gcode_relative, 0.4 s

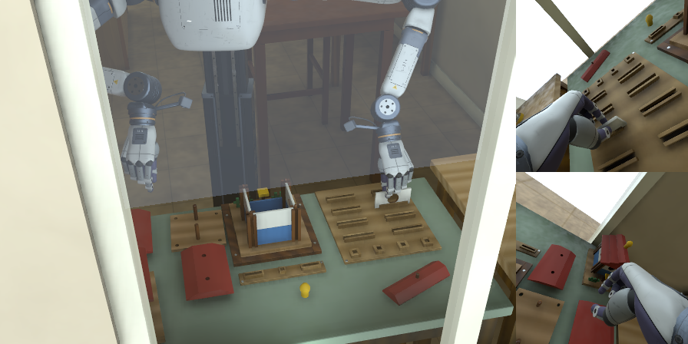R 548 -108 200, 0 0 -100, 100 0 0, 11, tips 15 28 125, 15 65 125, 6 43 74, -10 40 66, -21 39 59. L 377 475 48, 0 0 -100, -97 -25 0, 0, tips 18 -38 124, 18 -55 124, 6 -43 74, -10 -40 66, -22 -39 60. Base. Camera 1729 257 1066, -81 -8 -57, -6 100 -4

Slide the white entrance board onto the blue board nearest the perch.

T1 G91 G1 X0.0 Y0.0 Z0.0 A0.0 B0.0 C0.0 S11.0
T2 G91 G1 X0.1 Y0.0 Z6.5
